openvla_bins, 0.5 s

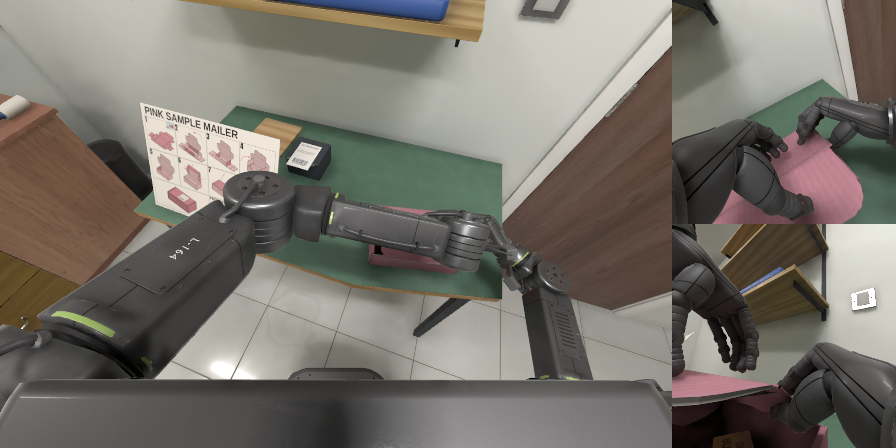R 291 6 628, -78 -13 62, 2 -98 -18, 2, tips 9 24 104, 17 37 103, 5 40 103, -11 44 102, -25 44 93. L 248 33 571, 23 51 83, -13 86 -49, 58, tips 15 -4 105, 18 -75 106, 3 -75 105, -10 -75 102, -23 -74 92. Base. Head 0 56. Camera 1438, 0 -56 -83

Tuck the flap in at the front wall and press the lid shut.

128 128 128 128 128 128 2 129 130 127 128 129 130 128 129 129 128 128 128 129 128 128 133 120 156 132 129 128 191 125 128 127 128 128 128 128 128 128 128 128 128 128 128 128 128 128 128 128 128
